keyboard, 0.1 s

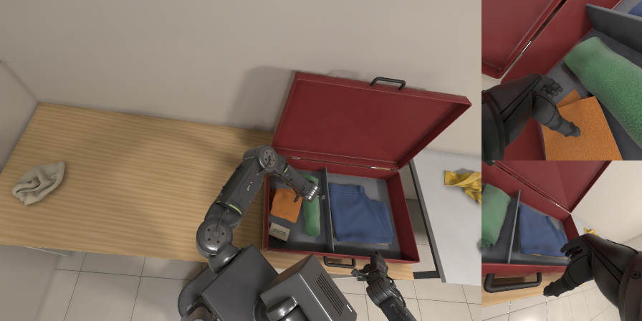R 595 978 81, 7 99 8, 63 -11 77, 71, tips 13 -2 105, 18 81 105, 3 81 105, -11 81 102, -23 82 89. L 394 1122 406, -5 98 -19, -1 -20 -98, 73, tips 12 3 105, 18 -82 105, 3 -82 105, -10 -82 102, -23 -82 89. Base. Camera 1965, 11 89 45, 99 -12 0

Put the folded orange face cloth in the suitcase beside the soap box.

R> x1 L> d2 f4 x1
